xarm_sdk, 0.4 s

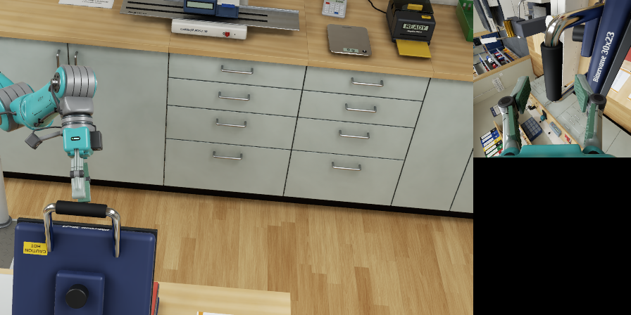R 847 -736 1386, 17 -75 -64, 0 65 -76, 61. Camera 1097 -1843 2456, 4 76 -64, 100 3 9
arm.set_servo_cartesian([846.6, -735.6, 1386.2, -129.9, 6.5, -172.4])
arm.set_gripper_position(542)

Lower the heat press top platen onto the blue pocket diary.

arm.set_servo_cartesian([850.5, -763.2, 1361.4, -129.9, 6.3, -172.5])
arm.set_gripper_position(439)
